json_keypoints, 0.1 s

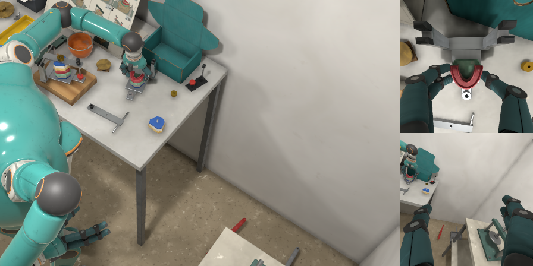R 155 -370 347, 90 42 -9, 40 -76 52, 126, tips 0 -75 146, 12 74 147, -12 74 147. L 455 316 62, 11 17 -98, 79 -62 -2, 51, tips 0 34 145, 12 -36 147, -12 -31 146. Base. Camera 143 -971 1629, 25 51 -83, 95 -31 10
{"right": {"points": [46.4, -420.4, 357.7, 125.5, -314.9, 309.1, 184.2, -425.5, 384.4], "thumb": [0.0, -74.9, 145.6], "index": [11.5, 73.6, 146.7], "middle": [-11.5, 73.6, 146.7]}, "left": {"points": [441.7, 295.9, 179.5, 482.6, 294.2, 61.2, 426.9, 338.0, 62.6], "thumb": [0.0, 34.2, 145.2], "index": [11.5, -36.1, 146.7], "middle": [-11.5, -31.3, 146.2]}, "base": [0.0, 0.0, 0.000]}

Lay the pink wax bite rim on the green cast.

{"right": {"points": [46.5, -420.4, 357.9, 125.6, -314.9, 309.3, 184.3, -425.5, 384.6]}, "left": {"points": [441.6, 296.2, 178.6, 482.2, 294.6, 60.4, 427.2, 337.8, 61.6], "thumb": [0.0, 35.3, 145.2], "index": [11.5, -37.1, 146.8], "middle": [-11.5, -32.4, 146.2]}}
